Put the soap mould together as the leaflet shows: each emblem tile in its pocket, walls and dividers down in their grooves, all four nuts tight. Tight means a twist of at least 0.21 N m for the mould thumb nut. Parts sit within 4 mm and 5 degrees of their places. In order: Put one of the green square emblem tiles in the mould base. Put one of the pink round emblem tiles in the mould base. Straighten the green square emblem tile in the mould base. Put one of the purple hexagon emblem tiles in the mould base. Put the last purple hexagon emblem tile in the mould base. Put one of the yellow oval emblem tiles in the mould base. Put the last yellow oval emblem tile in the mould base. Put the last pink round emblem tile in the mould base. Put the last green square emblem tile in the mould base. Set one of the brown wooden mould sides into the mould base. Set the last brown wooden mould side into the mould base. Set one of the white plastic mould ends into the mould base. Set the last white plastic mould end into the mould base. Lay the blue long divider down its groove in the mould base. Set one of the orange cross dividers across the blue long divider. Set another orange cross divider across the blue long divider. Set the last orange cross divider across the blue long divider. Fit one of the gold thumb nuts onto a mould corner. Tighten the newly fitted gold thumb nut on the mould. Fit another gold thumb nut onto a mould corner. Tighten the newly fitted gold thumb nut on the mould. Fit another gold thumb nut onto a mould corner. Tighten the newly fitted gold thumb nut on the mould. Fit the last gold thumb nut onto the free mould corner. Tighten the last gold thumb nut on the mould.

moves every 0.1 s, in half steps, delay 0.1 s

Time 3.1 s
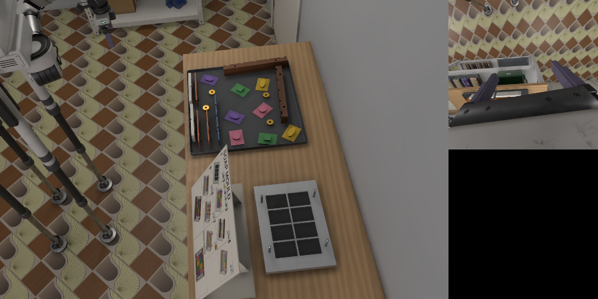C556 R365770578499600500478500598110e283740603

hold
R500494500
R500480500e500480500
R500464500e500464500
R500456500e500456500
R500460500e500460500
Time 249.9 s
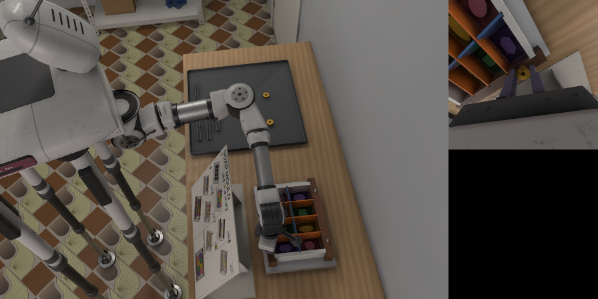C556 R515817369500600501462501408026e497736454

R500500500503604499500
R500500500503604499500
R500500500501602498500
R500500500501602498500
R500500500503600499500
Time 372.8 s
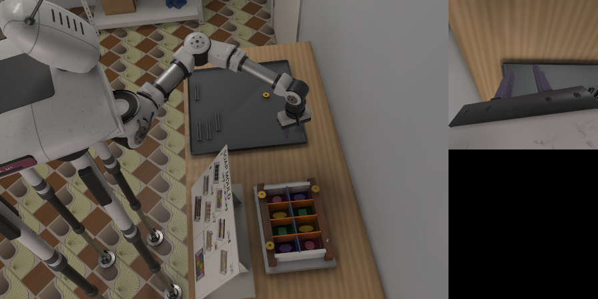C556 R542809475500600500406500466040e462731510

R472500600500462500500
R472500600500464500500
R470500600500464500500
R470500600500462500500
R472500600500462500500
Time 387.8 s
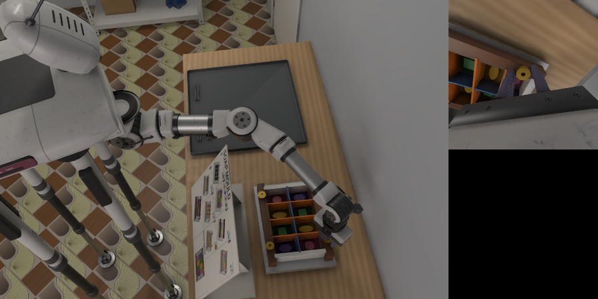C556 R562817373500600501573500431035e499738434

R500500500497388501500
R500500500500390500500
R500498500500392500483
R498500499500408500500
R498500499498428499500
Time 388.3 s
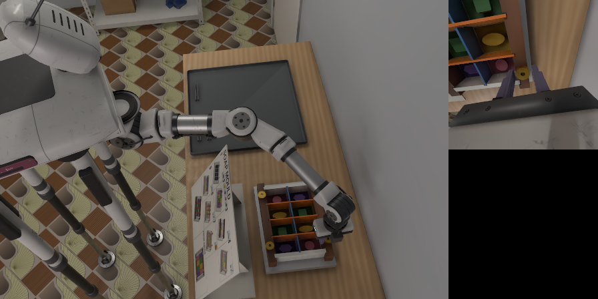C556 R562817373500600501597500525035e499737433

R500500500498460499500
R500500500499486502500
hold
R500500500500500500492
hold
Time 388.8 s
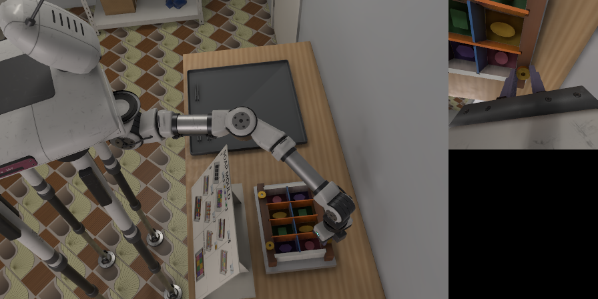C556 R562817373499600501587500549026e498736432

hold
R500500500500528500500
R500500500500558500500
R500500500500584500500
R500500500502602501500
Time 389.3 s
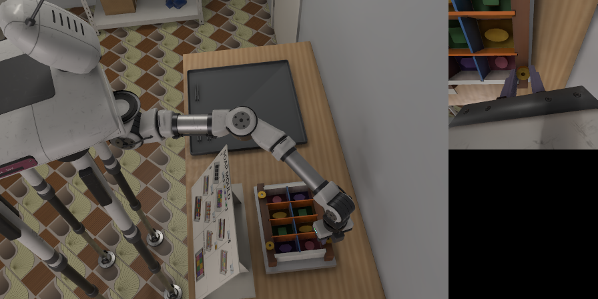C556 R562817373499600500597501522025e499736433

R502500501503610499500
R502500501501610498500
R502500501501610498500
R502500501501610498500
R502500501501612498500
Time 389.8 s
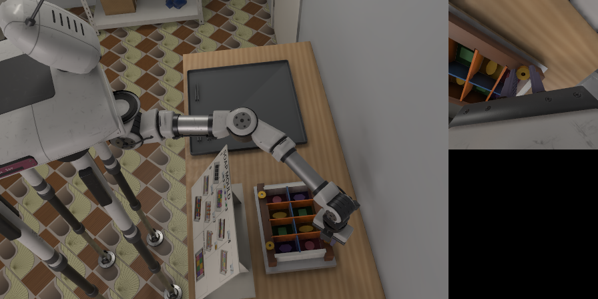C556 R562817373500600501570501429025e499739433

R502500501501612498500
R502500501501610498500
R502500501501610498500
R502500501501610498500
R502500501501612498500
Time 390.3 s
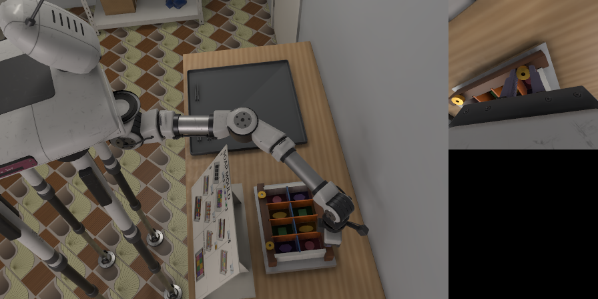C556 R562817372500600500475500403025e499741435

R502500501501612498500
R502500501501610498500
R502500501501610498500
R502500501501610498500
R502500501501610498500
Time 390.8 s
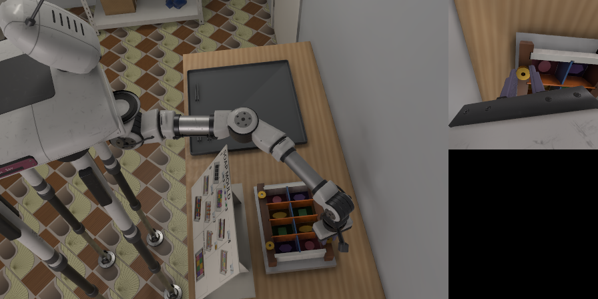C556 R562817372500600499404500472025e499742436

R502500501501612498500
R502500501501612498500
R502500501501610496500
R500500500501610496500
R500500500501612498500
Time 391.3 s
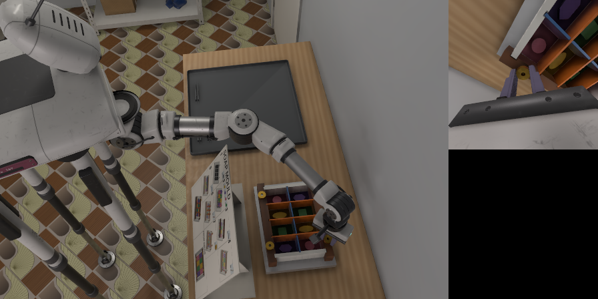C556 R562817372499600499426500568025e499744436

R500500500501612498500
R500500500501610498500
R499500502501610498500
R499500502501608498500
R499500502501594498500
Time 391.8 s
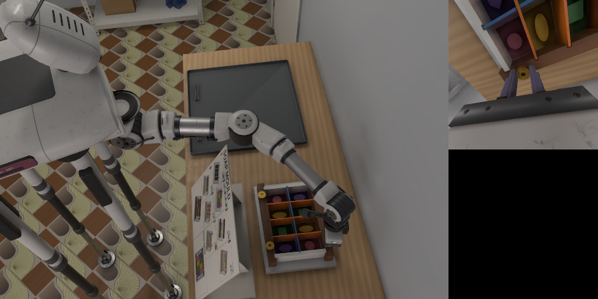C556 R562817372499600500520501598025e499745436

R500500500500568500514
R500500500500512500510
R500500500500458500500
R499500502500420500500
R500500500500398500500
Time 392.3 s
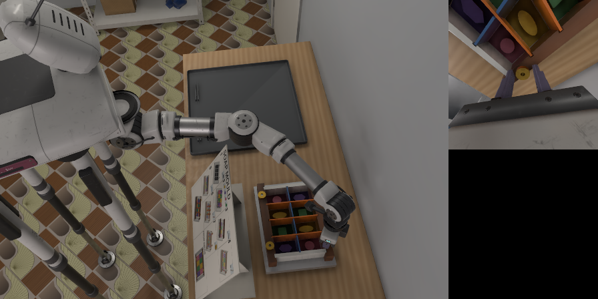C556 R562817373499600500542501591039e499746436

R500500500500390500500
R501500498497390501500
R500500500497390501500
R500500500500390500500e500490500
R500500500500388500500
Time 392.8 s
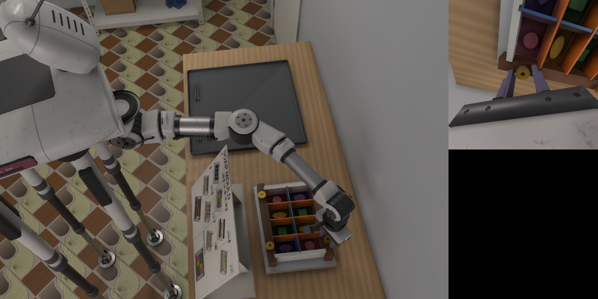C556 R562817373500600499439501579035e499745436

R501500498500388500500
R500500500497390501500
R500500500497390501500
R501500503500388500500
R500500500500390500500
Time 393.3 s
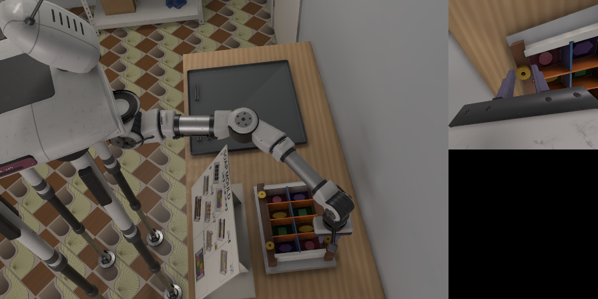C556 R562817373500600499401500488035e499743436

R500500500498390499500
R500500500498390499500
R500500500499388502500
R501500498499388502500
R500500500500390500500e498484493
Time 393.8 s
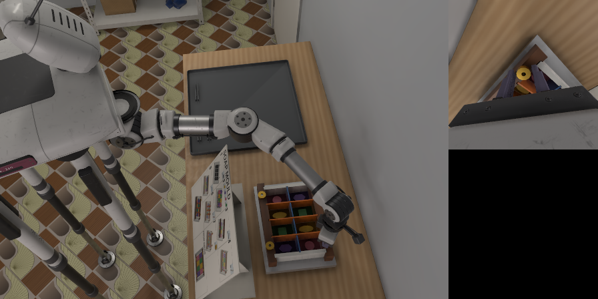C556 R562817373500600500459500409035e499742436

R500498500498390499500
R500498500498390499500
R500500500499390502500
R498502499499390502500
R500500500500388500500
